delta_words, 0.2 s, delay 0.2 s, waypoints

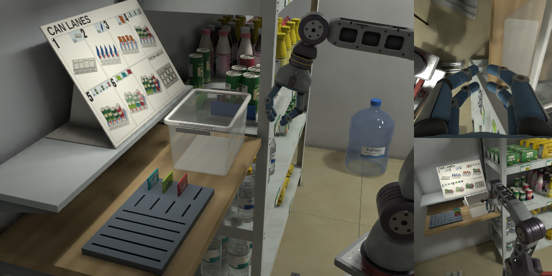R 193 472 1099, -29 96 0, -92 -28 27, 14, tips 18 -15 147, 18 15 147, -18 14 146, -18 -15 146. Base. Camera 600, 0 44 90, 100 1 0

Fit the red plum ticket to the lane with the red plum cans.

R left 30 up 1 near 64 tipnear 1 tipleft 1 open 1t500500500i500500501m500500500r500500500 B500500500
